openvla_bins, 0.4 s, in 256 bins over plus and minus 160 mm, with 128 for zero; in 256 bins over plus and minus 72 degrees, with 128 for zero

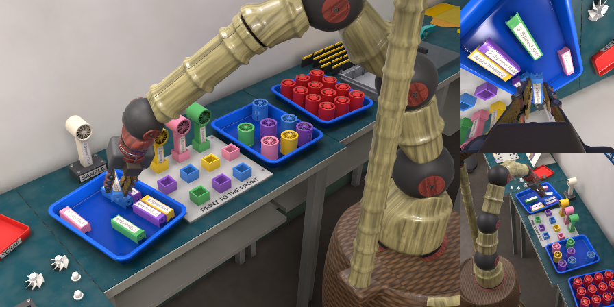R -269 76 1244, -36 52 77, -90 1 -43, 24. Base. Camera 1660, -1 -82 -58

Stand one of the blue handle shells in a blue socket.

157 109 138 115 151 185 38 128 128 128
